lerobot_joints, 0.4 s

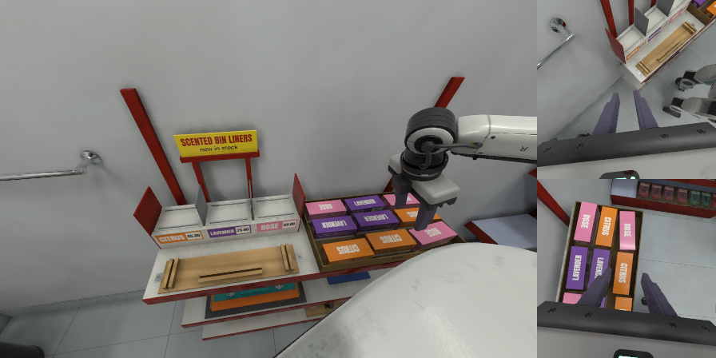R joints 54 111 -58 136 -97 98 142, 212 -507 188, -15 -36 -92, -92 39 0, 63. L joints 80 66 -43 103 -77 103 -15, 451 300 354, 24 -35 -91, -83 -56 0, 30. Torso joints 389. Base. Head -30 41. Camera 143 -42 565, 65 -37 -66, -50 -87 0
{"right_j1.pos": 54.4, "right_j2.pos": 110.5, "right_j3.pos": -58.1, "right_j4.pos": 136.0, "right_j5.pos": -97.4, "right_j6.pos": 98.1, "right_j7.pos": 141.5, "right_grip.pos": 49, "left_j1.pos": 80.4, "left_j2.pos": 65.9, "left_j3.pos": -43.4, "left_j4.pos": 103.3, "left_j5.pos": -76.9, "left_j6.pos": 103.4, "left_j7.pos": -14.7, "left_grip.pos": 24, "t1.pos": 388.5, "forward.pos": 0.0, "left.pos": 0.0, "turn_left.pos": 0.0, "pan.pos": -29.8, "tilt.pos": 41.3}

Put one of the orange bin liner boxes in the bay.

{"right_j1.pos": 49.7, "right_j2.pos": 107.6, "right_j3.pos": -64.5, "right_j4.pos": 135.0, "right_j5.pos": -105.0, "right_j6.pos": 91.0, "right_j7.pos": 144.9, "right_grip.pos": 49, "left_j1.pos": 80.4, "left_j2.pos": 65.9, "left_j3.pos": -43.4, "left_j4.pos": 103.3, "left_j5.pos": -76.9, "left_j6.pos": 103.5, "left_j7.pos": -14.7, "left_grip.pos": 24, "t1.pos": 388.5, "forward.pos": 0.0, "left.pos": 0.0, "turn_left.pos": 0.0, "pan.pos": -29.7, "tilt.pos": 41.3}
